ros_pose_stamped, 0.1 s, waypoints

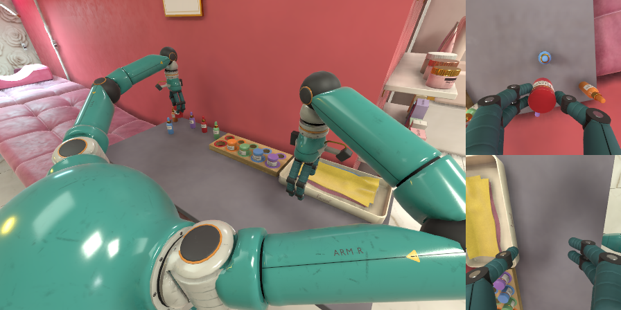R 426 -261 143, 9 -1 -100, -100 0 -9, 79, tips 0 -49 146, 12 47 146, -12 47 147. L 608 451 120, 0 0 -100, 27 96 0, 33, tips 0 25 145, 12 -24 146, -12 -26 147. Base. Camera -10 -379 503, 65 52 -55, 61 -79 -2
right_pose: {position: {x: 0.4260, y: -0.2610, z: 0.1430}, orientation: {x: -0.705, y: 0.708, z: -0.034, w: 0.029}}
right_gripper: {position: 0.0788}
right_thumb: {thumb_x: 0.0000, thumb_y: -0.0487, thumb_z: 0.1456}
right_index: {index_x: 0.0115, index_y: 0.0473, index_z: 0.1464}
right_middle: {middle_x: -0.0115, middle_y: 0.0471, middle_z: 0.1465}
left_pose: {position: {x: 0.6075, y: 0.4507, z: 0.1197}, orientation: {x: 0.137, y: 0.991, z: 0.002, w: 0.002}}
left_gripper: {position: 0.0326}
left_thumb: {thumb_x: 0.0000, thumb_y: 0.0247, thumb_z: 0.1452}
left_index: {index_x: 0.0115, index_y: -0.0245, index_z: 0.1462}
left_middle: {middle_x: -0.0115, middle_y: -0.0255, middle_z: 0.1468}
base: {forward: 0.0000, left: 0.0000, turn_left: 0.000}

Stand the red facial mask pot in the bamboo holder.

right_pose: {position: {x: 0.4260, y: -0.2612, z: 0.1433}, orientation: {x: -0.705, y: 0.707, z: -0.036, w: 0.033}}
right_gripper: {position: 0.0781}
right_thumb: {thumb_x: 0.0000, thumb_y: -0.0484, thumb_z: 0.1456}
right_index: {index_x: 0.0115, index_y: 0.0476, index_z: 0.1462}
right_middle: {middle_x: -0.0115, middle_y: 0.0475, middle_z: 0.1465}
left_pose: {position: {x: 0.6005, y: 0.3945, z: 0.1197}, orientation: {x: 0.235, y: 0.972, z: -0.001, w: 0.001}}
left_gripper: {position: 0.0184}
left_thumb: {thumb_x: 0.0000, thumb_y: 0.0166, thumb_z: 0.1430}
left_index: {index_x: 0.0115, index_y: -0.0193, index_z: 0.1451}
left_middle: {middle_x: -0.0115, middle_y: -0.0181, middle_z: 0.1452}
base: {forward: 0.0002, left: 0.0005, turn_left: 0.000}
